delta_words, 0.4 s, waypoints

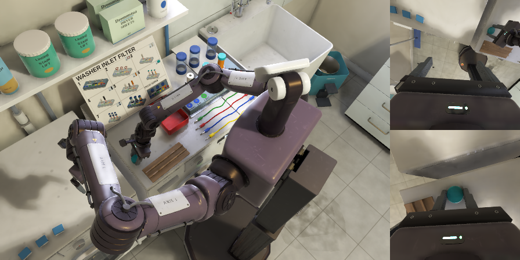R -211 1303 618, -30 94 -17, -51 0 86, 41. L -285 995 402, 0 100 0, 62 0 79, 110. Base. Camera 1320, 4 86 51, 100 -5 0

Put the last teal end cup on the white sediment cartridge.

R right 24 up 44 away 41 tipaway 0 close 11 L tipaway 0 B500500500
